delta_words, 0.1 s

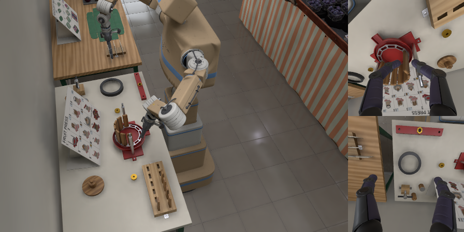R -399 1222 1567, 0 100 0, 29 0 -96, 126, tips 0 -74 146, 0 74 147. L -161 1349 995, -34 94 5, -19 -2 -98, 24, tips 0 21 146, 0 -20 147. Base. Camera 1537, 1 77 64, 100 -1 0

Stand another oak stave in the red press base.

R right 0 tipaway 0i500500500 L right 22 down 4 near 52 tipnear 1 cw 10 tipright 3i500500500 B500500500
